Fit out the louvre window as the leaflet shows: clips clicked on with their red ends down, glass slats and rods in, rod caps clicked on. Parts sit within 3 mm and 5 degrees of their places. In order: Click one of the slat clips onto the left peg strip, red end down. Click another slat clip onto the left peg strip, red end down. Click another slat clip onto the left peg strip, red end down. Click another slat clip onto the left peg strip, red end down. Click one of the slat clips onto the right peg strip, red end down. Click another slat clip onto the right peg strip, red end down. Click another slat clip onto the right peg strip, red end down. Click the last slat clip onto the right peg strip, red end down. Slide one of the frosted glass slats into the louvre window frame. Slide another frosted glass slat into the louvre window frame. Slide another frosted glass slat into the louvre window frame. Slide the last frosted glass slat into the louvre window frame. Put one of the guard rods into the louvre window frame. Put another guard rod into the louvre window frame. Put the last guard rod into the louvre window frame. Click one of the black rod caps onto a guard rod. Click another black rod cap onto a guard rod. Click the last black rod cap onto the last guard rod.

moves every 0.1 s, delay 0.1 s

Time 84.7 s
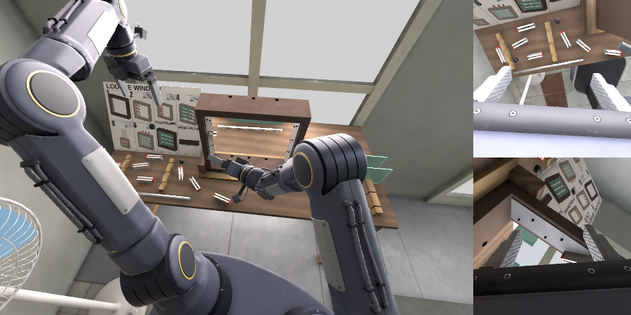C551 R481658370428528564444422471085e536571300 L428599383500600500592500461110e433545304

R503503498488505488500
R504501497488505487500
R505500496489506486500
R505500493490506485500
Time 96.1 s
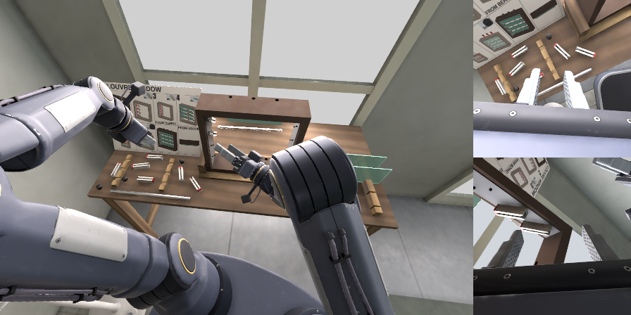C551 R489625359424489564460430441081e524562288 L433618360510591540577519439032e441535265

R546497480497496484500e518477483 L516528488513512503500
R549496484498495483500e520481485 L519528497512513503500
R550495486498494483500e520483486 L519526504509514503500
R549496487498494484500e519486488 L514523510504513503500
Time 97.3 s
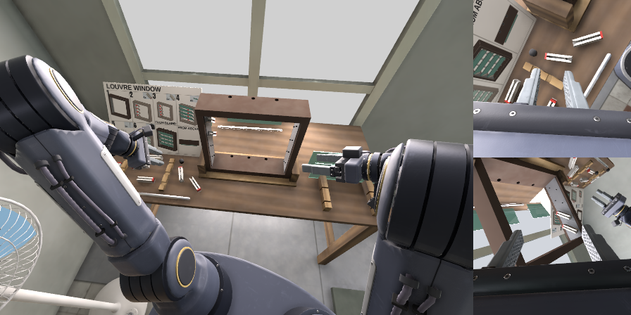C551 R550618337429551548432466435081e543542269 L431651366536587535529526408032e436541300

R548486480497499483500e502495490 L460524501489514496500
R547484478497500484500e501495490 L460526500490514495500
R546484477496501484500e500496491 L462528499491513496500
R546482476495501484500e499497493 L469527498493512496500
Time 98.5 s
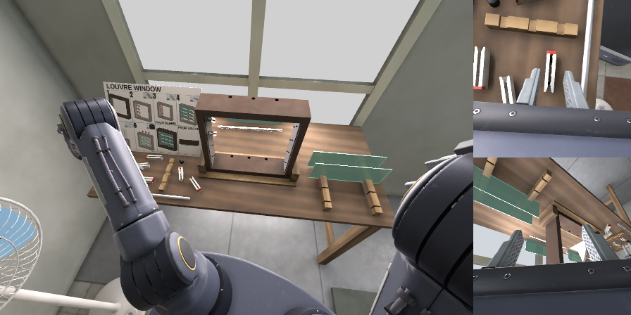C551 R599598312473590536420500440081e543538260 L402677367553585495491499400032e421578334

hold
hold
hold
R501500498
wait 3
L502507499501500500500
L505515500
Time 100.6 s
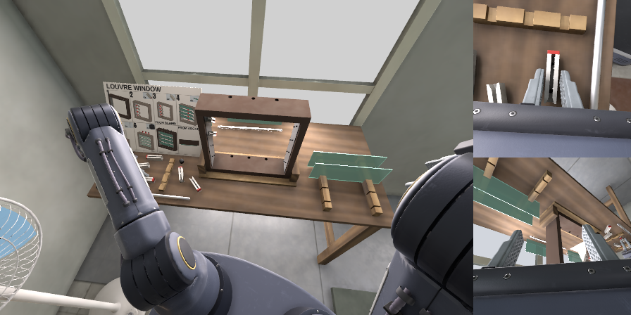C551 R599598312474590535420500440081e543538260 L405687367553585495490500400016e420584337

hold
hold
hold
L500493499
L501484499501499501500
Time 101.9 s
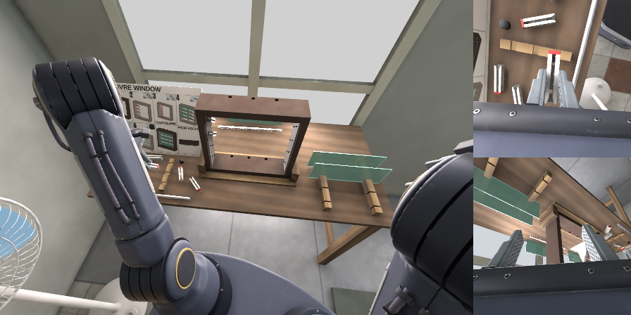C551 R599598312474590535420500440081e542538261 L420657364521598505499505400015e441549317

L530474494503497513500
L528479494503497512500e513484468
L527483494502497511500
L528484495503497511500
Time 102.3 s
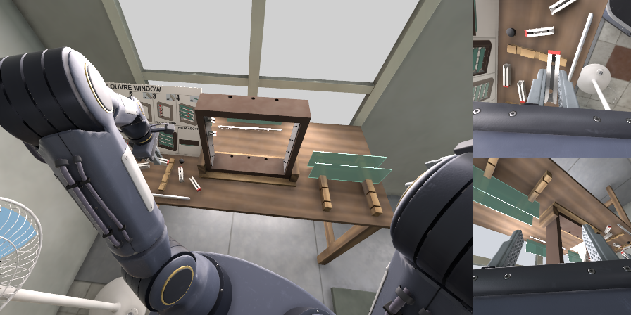C551 R599598312474590535420500440081e542538261 L432647362502599510503510401015e448538300

L528486495504497510500
L530489495504497510500
L534493495504496512500
L537496496506495513500
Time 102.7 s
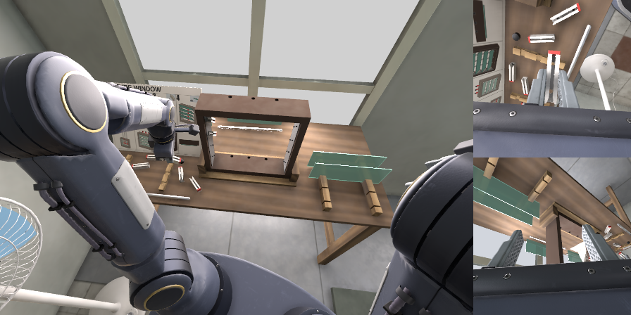C551 R599598312474590535420500440081e543538261 L445642360485598515506516401015e451535291

L539501499508495513500e563500496
L539506501509495514500e578507498
L538512506510495514500
L535517510510495513500
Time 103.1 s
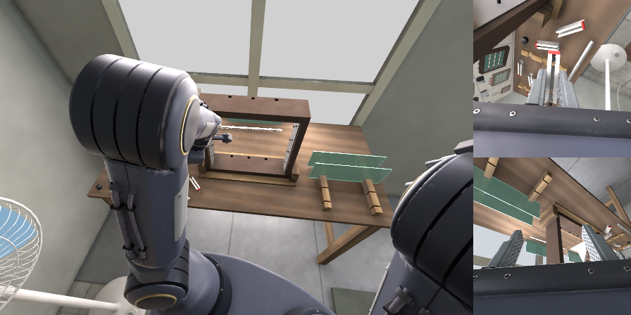C551 R599598312474590535420500440081e542538261 L461643360464590525508530405015e476536289

L531521514511496513500
L527523516511496513500
L524524519511497512500
L521525522511497512500
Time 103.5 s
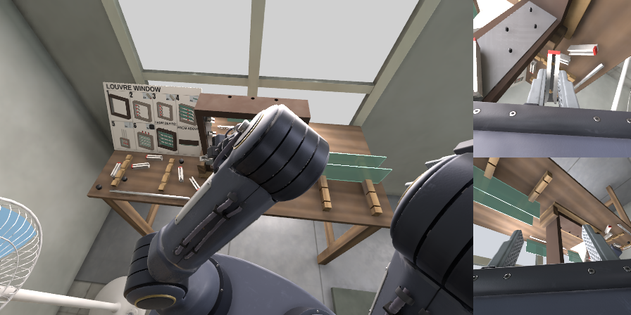C551 R598598312474590535420500440081e542538261 L473652366447577534507544411015e511551290

L518525524511497513500
L515525524511497513500
L510524524511497513500
L506523524511497513500
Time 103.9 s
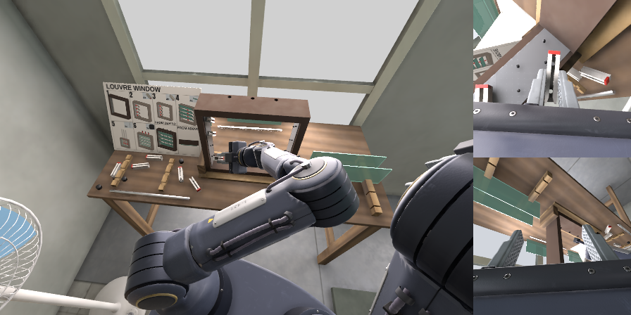C551 R598598312474590535420500440081e542538261 L482664378430556543500561421015e533578292

L501518519509498510500
L496511512506499507500
L493506507504500505500
L492502504503500503500
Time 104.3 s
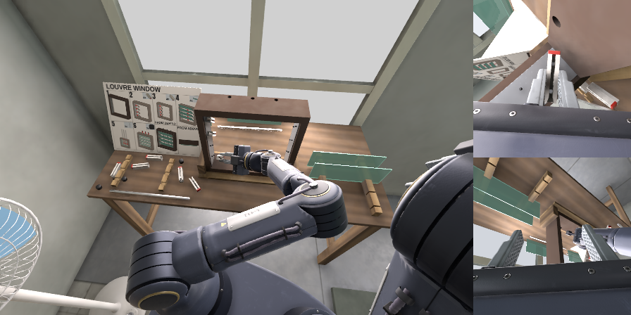C551 R598598312474590535420500440081e542538260 L482671385421540547493570428015e540601295

Le501508501
hold
hold
hold
hold
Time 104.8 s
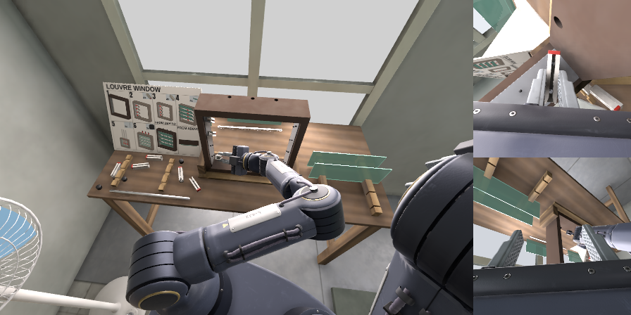C551 R598598312473590535420500440081e542538261 L481672386420538547492571430015e541605295

L499499499500499500500
L497499500
L494500502
L491500502
L491499501
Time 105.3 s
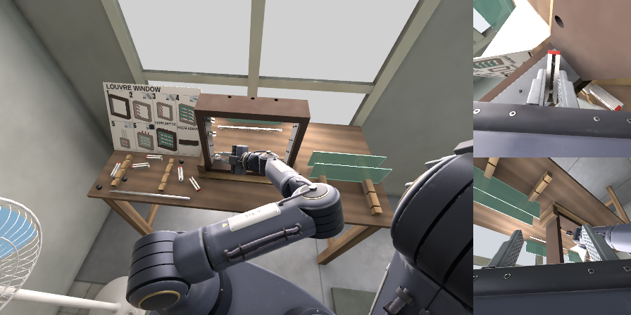C551 R598598312473590535420500440081e542538261 L480672386420538547492571430015e541605296

L491499501
L489500501500499500500
L486500501
L484501502
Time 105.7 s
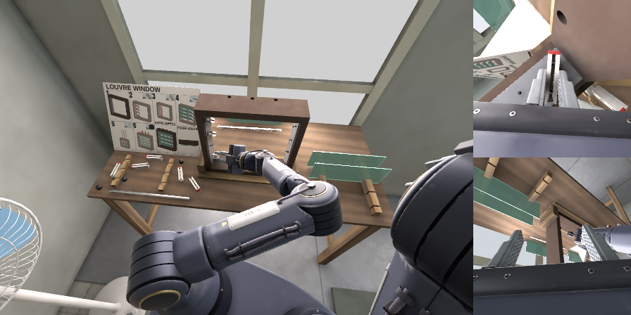C551 R598598312473590535420500440081e542538261 L477672387420538547493571430015e540604297

L483501502
hold
L490501501
L495500500
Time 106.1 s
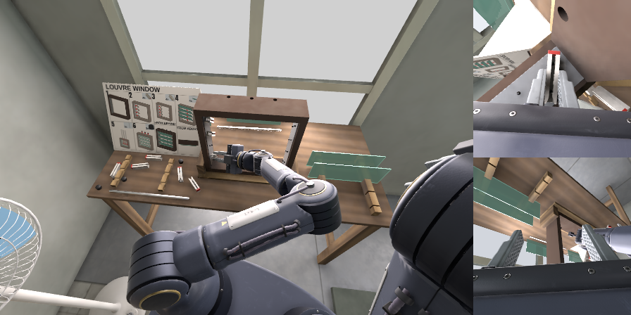C551 R598599312473590535420500440081e541538261 L475672387420538547493571430015e539605298

L499500499
L501499499
L502499498
hold
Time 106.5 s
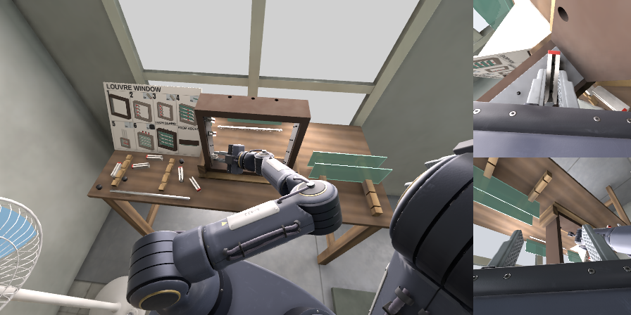C551 R598598312474590535420500440081e542538260 L477672387420538547493571430015e540604297

hold
L499499499
L497499499500499500512
hold
hold
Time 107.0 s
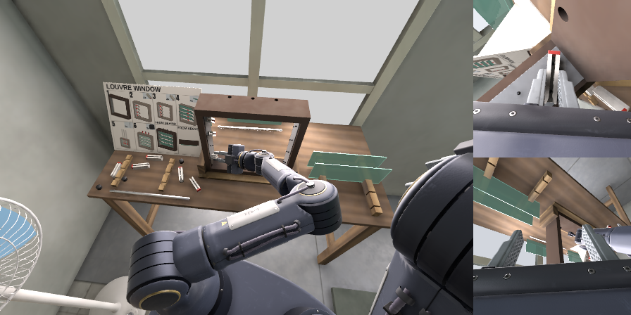C551 R598598312473590535420500440081e542538260 L476672387420538546493571430015e540604298

hold
hold
hold
hold
hold
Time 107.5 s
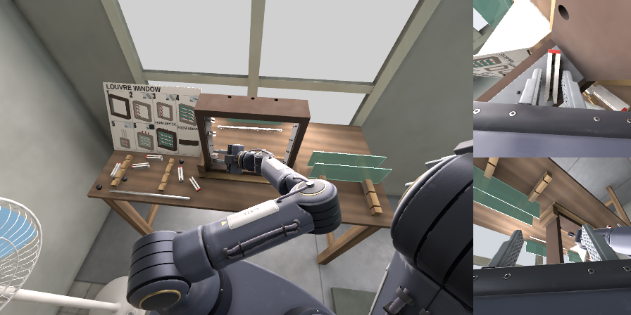C551 R598598312473590535420500440081e542538260 L476672387420538546493571430027e540604298

hold
hold
L498500500
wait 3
L508498497
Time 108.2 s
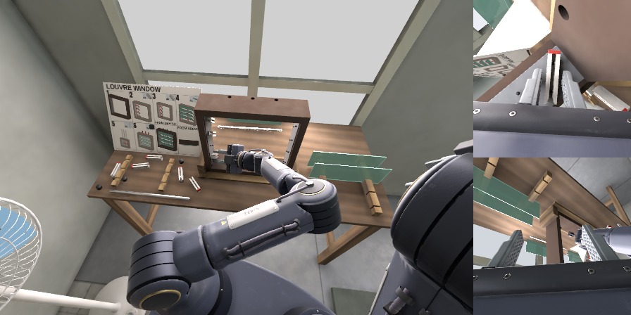C551 R598598312473590535420500440081e542538260 L476672387420538546493571430027e540605298

L517496493499501500500
L518493489495502498500e501484488
L514491485491503495500
L507489481488505493500
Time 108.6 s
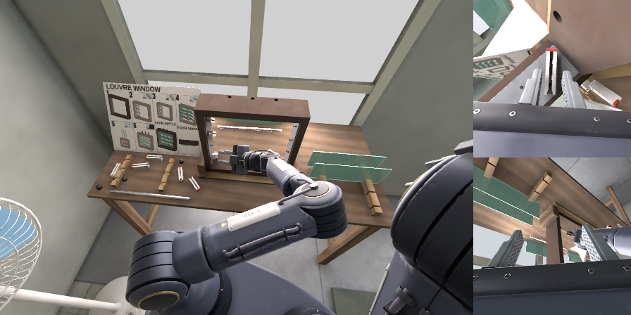C551 R598598312473590535420500440081e542538260 L482670384422542546493567426027e540601295

L499488479486506491500
L493489478486507491500
L489491478487508491504
L486492478487509491500
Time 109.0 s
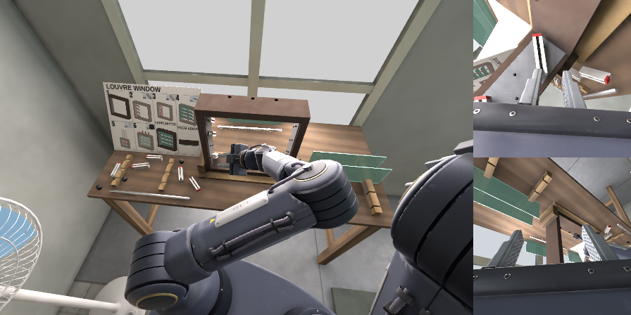C551 R598598312473590535420500440081e542538261 L482665375433560542493552415027e534580292

L484494479487508491500
L483497481487508491500
L481500482487509491500
L479503483487509491500
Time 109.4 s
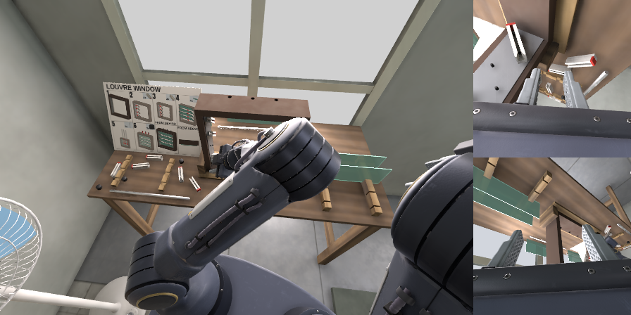C551 R598598312473590535420500440081e542538261 L475663366447577537487535407031e519560294

L477505483486508491500
L477508485486508491500
L477509487487508491500
L477511488487509491500
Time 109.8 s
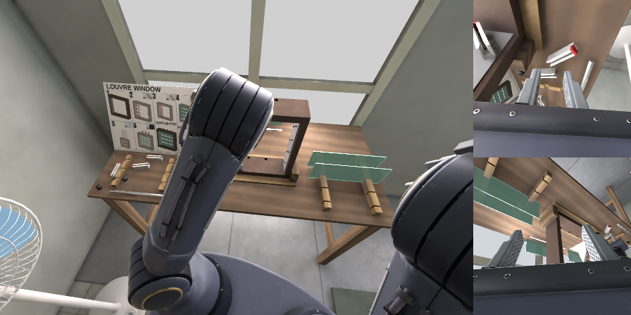C551 R598598312473590535420500440081e542538261 L465666359463589525478518404031e497547303

L476512489486509491500
L477512491486508491500
L479512493487508490500
L481511494488509490500
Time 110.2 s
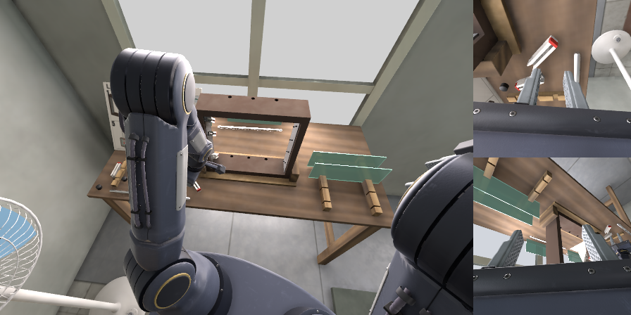C551 R599598312473590535420500440081e542538261 L456672355478597509466502406031e471544314

L482509497488509490500
L485507498488509490500
L488505499488509490500
L491503502489510489500
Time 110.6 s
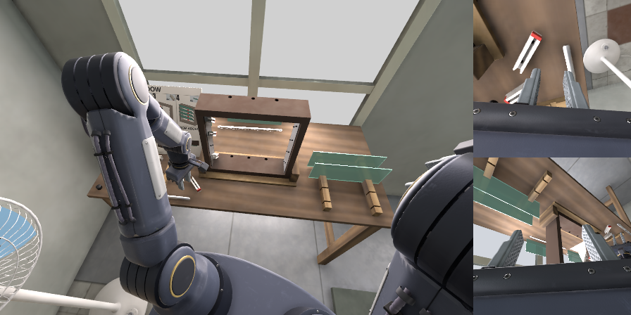C551 R599598312473590535420500440081e542538261 L449676354493600493453491412031e451548319

L494500504489510488500
L498497505490510488500
L501495507491510488500
L504492509492511488500e493514512
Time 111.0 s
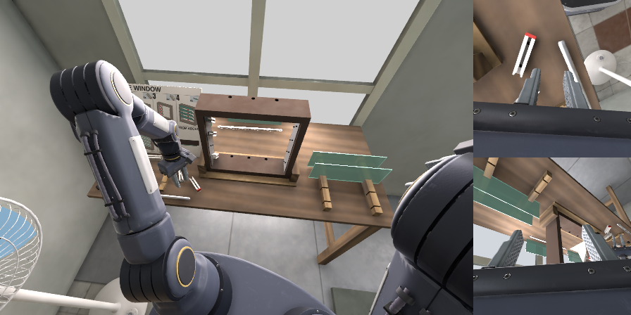C551 R599598312474590535420500440081e543538260 L447676357508597477438487422031e441554324

L507492510492511488500
L510492510493510487500
L511494510494509487500
L512499508495508488500
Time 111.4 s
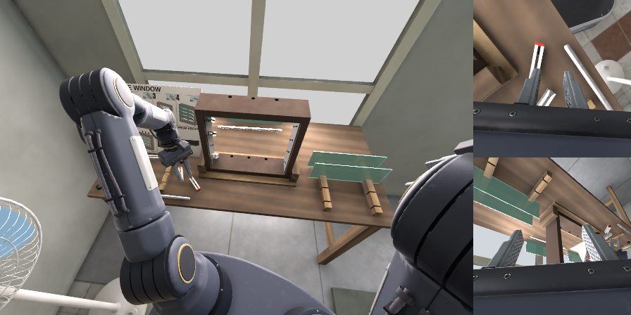C551 R599598312474590535420500440081e542538260 L450672361522591463425492435031e437560329

L512505505496507489500
L510510501498504492500
L506512498499502496500
L504507498
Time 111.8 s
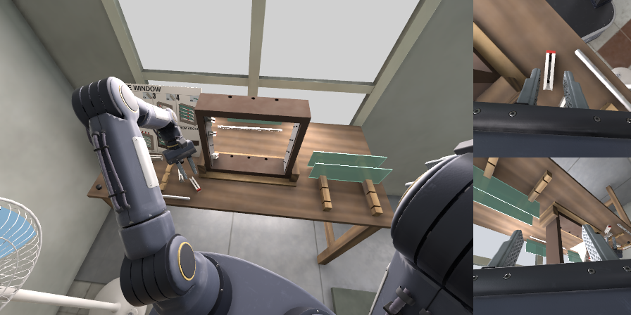C551 R599598312474590535420500440081e542538260 L454675363530585457419499442031e435568334

hold
L500499499
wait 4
L501498498
hold
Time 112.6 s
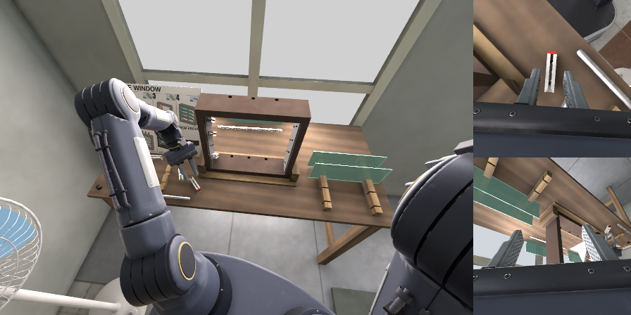C551 R599598312474590535420500440081e542538260 L455677363531585456418500442031e435569335

L501499499
hold
hold
L501508498501500500500
L503516497
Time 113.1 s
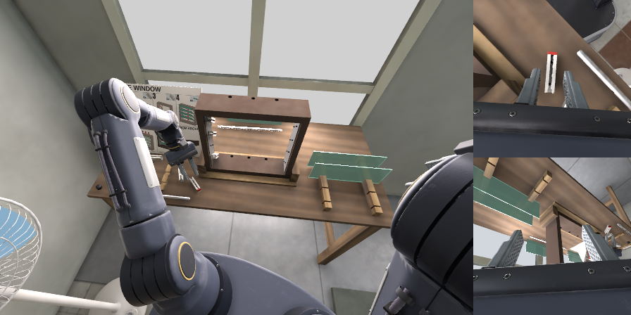C551 R599598312474590535420500440081e542538260 L455676363531585456418500442031e435569335

L504520495
L504520494
L503516495
L502510497
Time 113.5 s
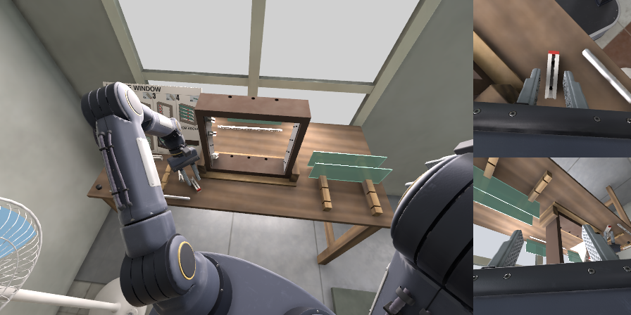C551 R599598312474590535420500440081e542538260 L457685362531585457418500442031e435573338

L501504498
hold
hold
L500499499500500501469
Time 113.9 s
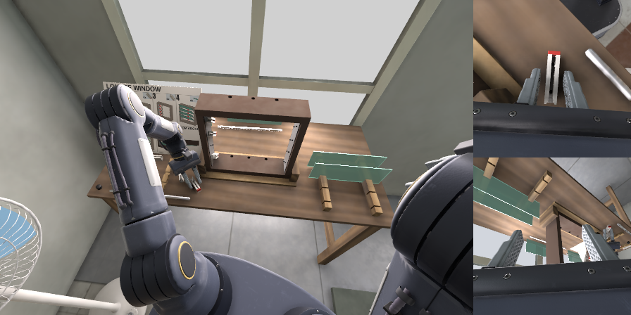C551 R599598312474590535420500440081e542538260 L457688361531585457418500442031e435575339

hold
hold
hold
hold
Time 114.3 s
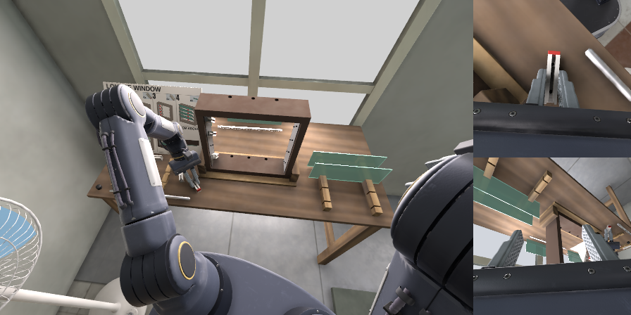C551 R599598312474590535420500440081e542538260 L457688361530585457418500442015e435575339

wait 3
L501492499
L500485499501500500500
L499479497503497505500
L499475494505493511500
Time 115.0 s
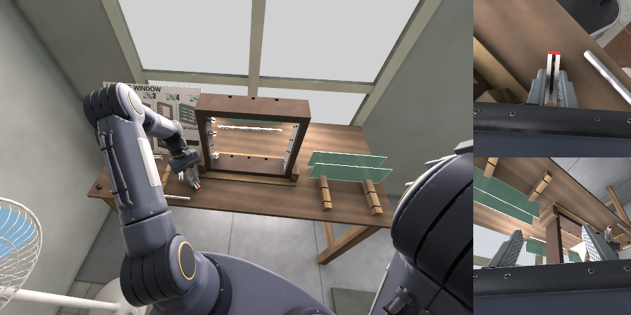C551 R599598312474590535420500440081e542538260 L457685361530585457418500442015e435573338

L500479490508491513500
L501486487509491512500
L503490485509491512500
L504492485509490511500
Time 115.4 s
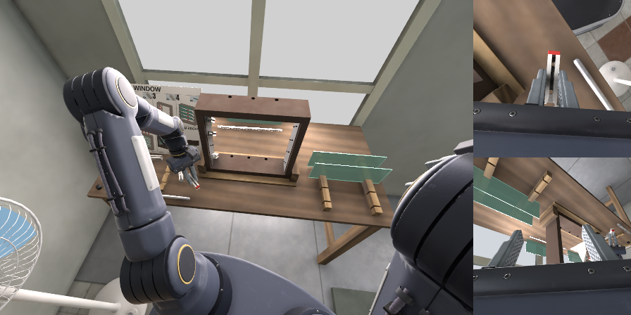C551 R598598312474590535420500440081e542538260 L457676357519593470427493432015e439559328

L504494485510490511500
L505495486510490511500
L506495487510490510500
L507494488510490509500
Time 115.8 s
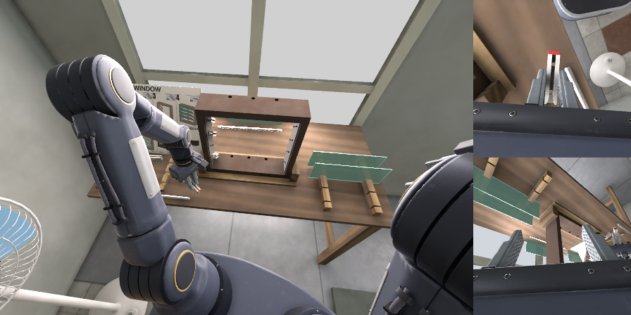C551 R599598312474590535420500440081e542538261 L458674352508599485438493422015e445549319

L508493490510489509500e527486485
L509492493510489510500
L511491496510490510500
L512490499510490510500
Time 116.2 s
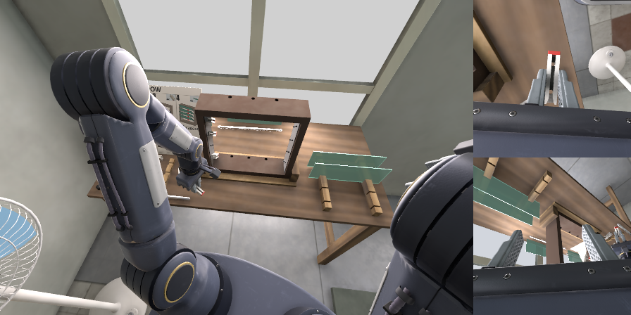C551 R599598312474590535420500440081e542538261 L462671347493600502453498412015e456543312

L514488503510490510500
L516485507511490510500
L516484512511490510500
L517483516511490510500
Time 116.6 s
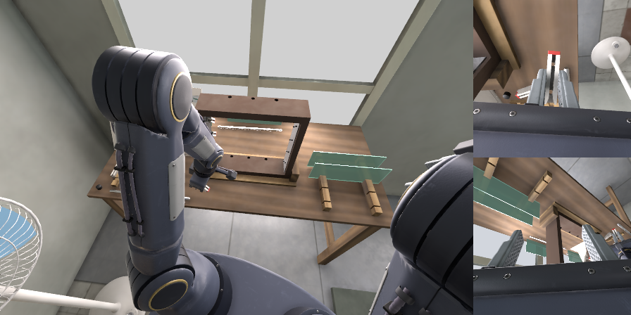C551 R598598312474590535420500440081e542538261 L468666349477596515467507406015e474540305

L518483518511491510500
L517484520512491510500
L517486523512491510500
L516488524512491510500
